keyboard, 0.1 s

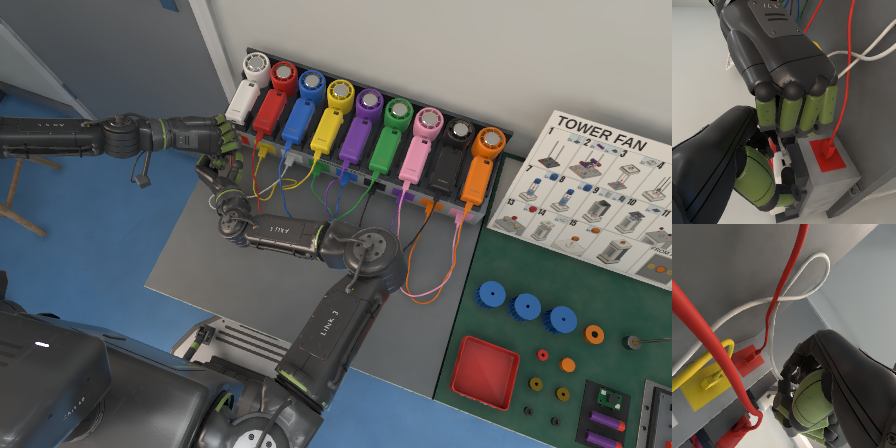R -230 865 468, 19 0 98, -88 44 17, 0, tips 18 40 106, 19 50 108, 7 45 63, -10 43 56, -22 42 51. L -238 852 502, 35 61 71, -92 9 39, 18, tips 17 -24 107, 17 -71 108, 6 -44 74, -10 -40 66, -22 -39 59. Base. Camera 951, 1 95 32, 100 -1 0

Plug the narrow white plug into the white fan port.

R> r2 s1 L> x1
